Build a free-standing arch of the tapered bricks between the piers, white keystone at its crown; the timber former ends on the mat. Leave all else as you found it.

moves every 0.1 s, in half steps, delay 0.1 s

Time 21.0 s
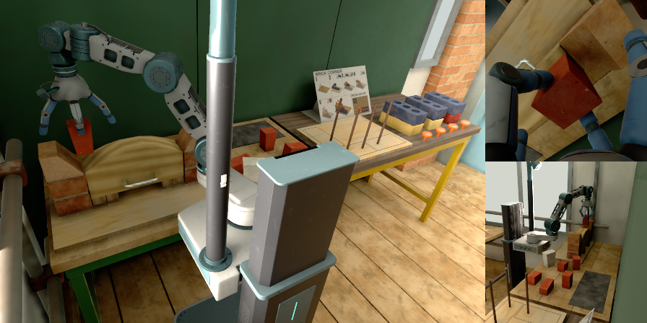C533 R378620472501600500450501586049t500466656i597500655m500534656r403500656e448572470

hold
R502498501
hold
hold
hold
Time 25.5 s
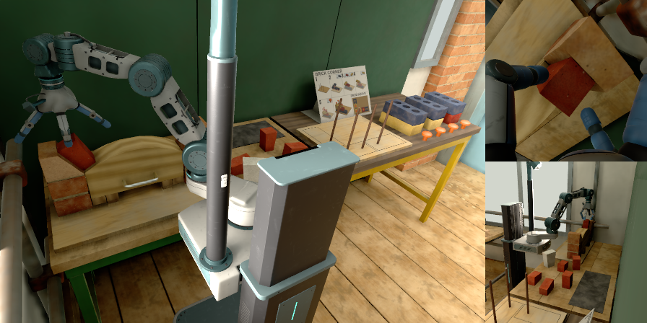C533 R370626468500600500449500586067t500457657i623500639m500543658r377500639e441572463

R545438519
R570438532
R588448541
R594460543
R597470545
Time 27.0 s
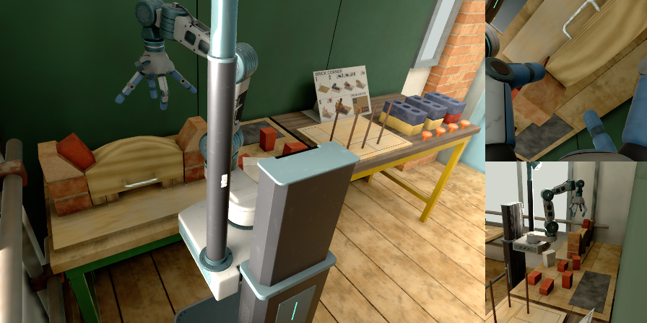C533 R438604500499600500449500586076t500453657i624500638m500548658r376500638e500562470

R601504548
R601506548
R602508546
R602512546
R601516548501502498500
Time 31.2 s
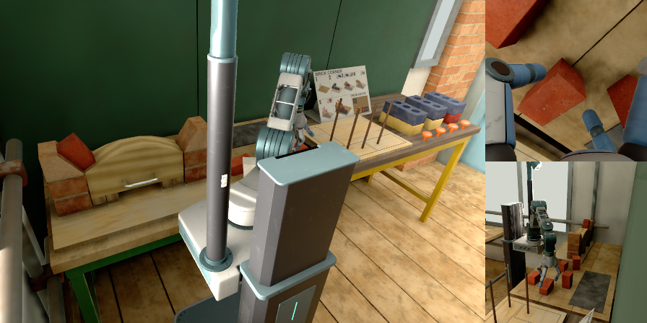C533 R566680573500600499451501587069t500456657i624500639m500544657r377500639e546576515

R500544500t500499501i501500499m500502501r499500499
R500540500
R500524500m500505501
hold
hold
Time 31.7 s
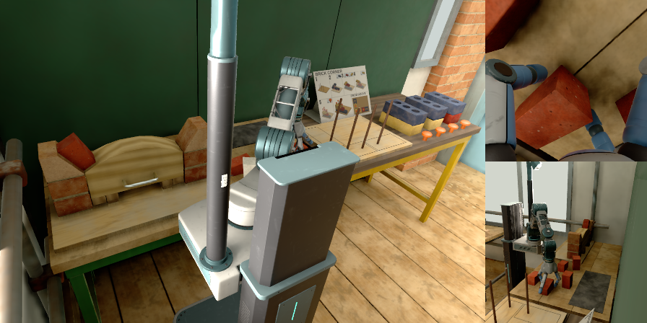C533 R566689574500600499451501587069t500456658i624500638m500544658r376500638e548581519

hold
R500500500t500507500m500494500
R500502500t500513500m500488500
Rt500512500m500488500
R500502500t500504499i499500501m500494499r501500501
R500504500t500509496i497500503m500487495r503500503
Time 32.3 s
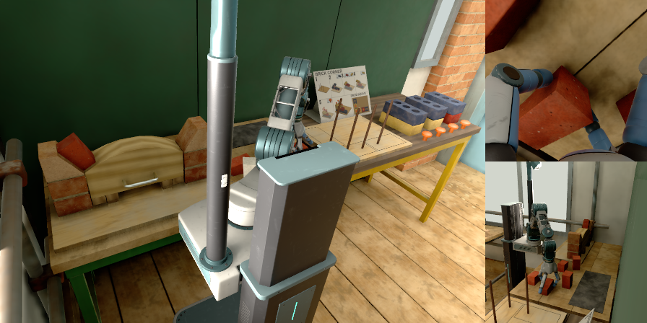C533 R566690573500600500451500587052t500465659i624500638m500536658r376500638e548581519

Rt500516492i494500505m500475488r506500505
Rt500520491i493500506m500470486r507500506
R500496500i493500506r507500506
R500478500t500521492i493500505m500470486r507500505
R500456500i493500505r507500505
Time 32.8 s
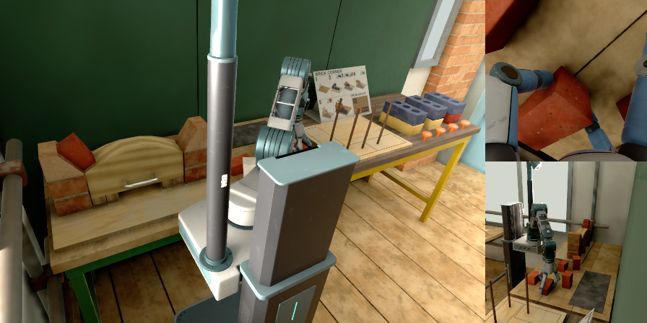C533 R566690573500600500451500587050t500466656i616500645m500534657r384500645e548581519

R498442499i493500505r507500505
R497440501i493500505r507500505
R499436502i493500505r507500505
R498436499i496500503r504500502
R490446493i499500500m500469485r501500500e495482475
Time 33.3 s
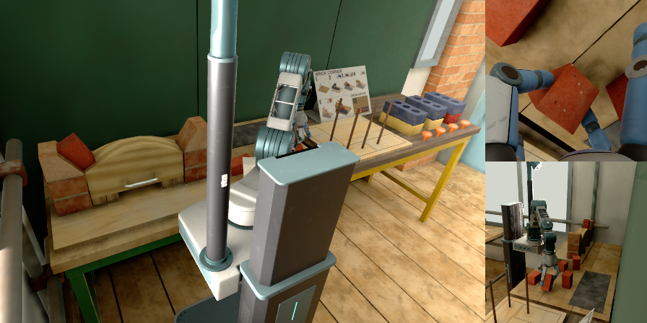C533 R566675574500600500451500587049t500466657i606500652m500535657r394500652e546575514

R478456490i503500498r499500499
R462460481r503500501
R440462471t500520492i503500498r505500503
R424456462
R419452456r505500502
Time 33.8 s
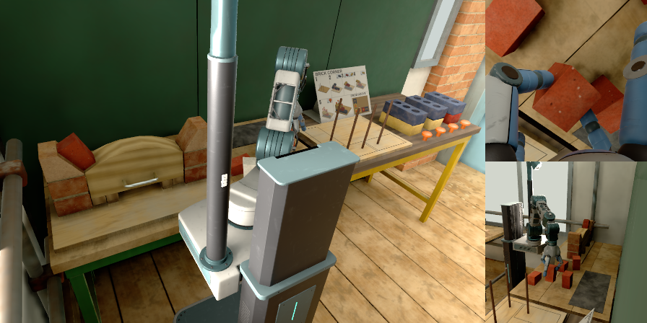C533 R555664568500600500451500587049t500466657i608500651m500535657r398500654e541569506

R413450454r502500501
R413452454
R413450454r502500501
R414450452
R412450451
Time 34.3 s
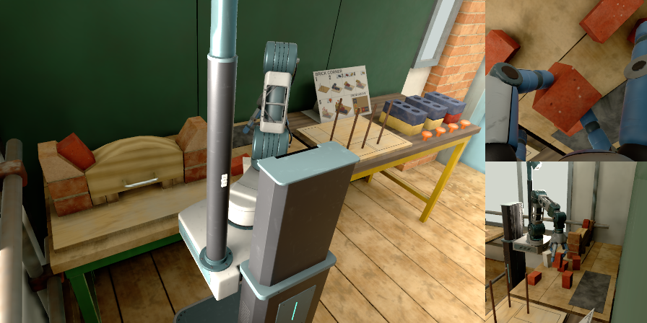C533 R532651556501600500451500587049t500466657i609500650m500535657r401500655e530562489

R414450452
R414448452
R415444454
R418442450
R422438451e497506462
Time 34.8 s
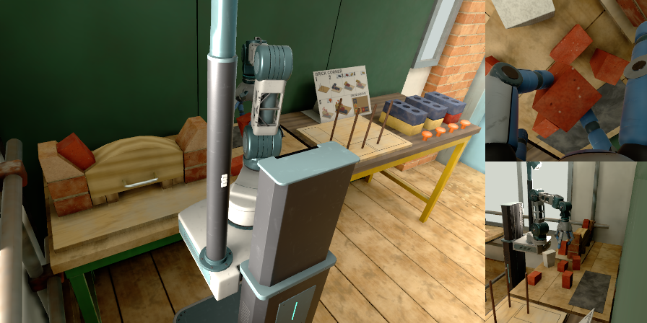C533 R509638543501600500451500587049t500466657i609500650m500535657r402500656e523561474

R432430451
R442422450
R452416450e514506480
R459414450e523504492
R449424450e508504498
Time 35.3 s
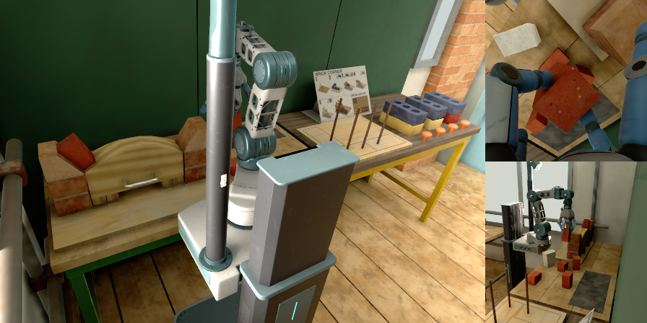C533 R493618529500600500450500587049t500466657i609500650m500535657r402500656e524563465

R429440451
R409458449
R405468451
R403476455
R401482456
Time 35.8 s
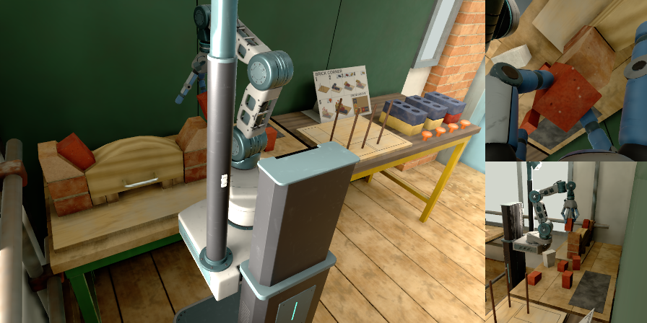C533 R472606515500600500451500587049t500466657i609500650m500535657r402500656e521564466

R400486455
R400488455
R399490457
R398492458
R398494458
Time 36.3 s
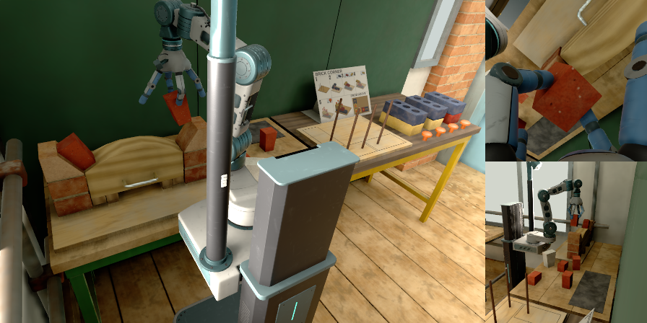C533 R445603503501600500451500587049t500466657i609500650m500535657r402500656e507562471

R398496458
R398500458
R399504457
R399508457
R400510458
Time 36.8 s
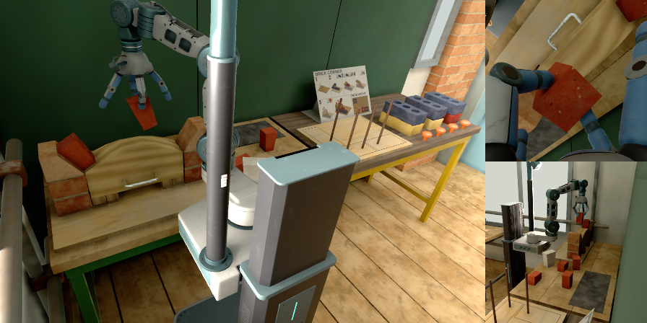C533 R418604492501600500451501587049t500466657i609500650m500535657r402500656e486561473

R402518459
R405526461
R413540464
R424550469
R450552480
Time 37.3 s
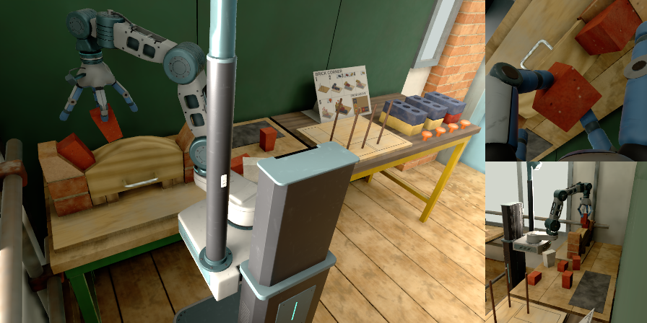C533 R393613481501600500451501587049t500466657i609500650m500535657r402500656e463564470

R477544491e489506505
R494524498
R501506503
Rt500519493m500468484
hold
